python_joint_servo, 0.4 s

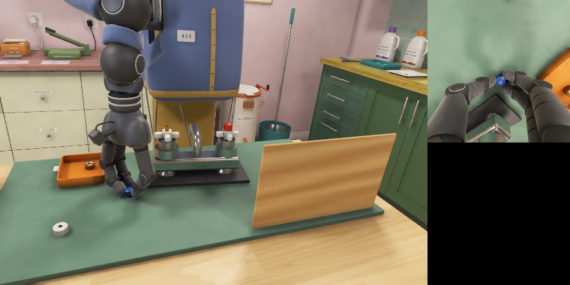R joints 116 40 -126 104 -67 14 -71, 771 -277 36, 1 1 -100, -75 -67 -1, 12, tips 0 -18 177, 15 18 178, -15 17 178. Torso joints 621. Base. Camera 1365 -271 410, -88 26 -41, 25 97 6
arm.servo_j([2.023, 0.697, -2.194, 1.820, -1.165, 0.247, -1.231])
arm.gripper.move(0.012)
arm.move_thumb(0.000, -0.018, 0.177)
arm.move_index(0.015, 0.018, 0.178)
arm.move_middle(-0.015, 0.017, 0.178)
torso.move(0.621)
base.move(0.000, 0.000, 0.000)

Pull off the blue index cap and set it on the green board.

arm.servo_j([2.022, 0.698, -2.194, 1.822, -1.163, 0.245, -1.230])
arm.gripper.move(0.034)
arm.move_thumb(0.000, -0.029, 0.177)
arm.move_index(0.015, 0.027, 0.178)
arm.move_middle(-0.015, 0.028, 0.178)
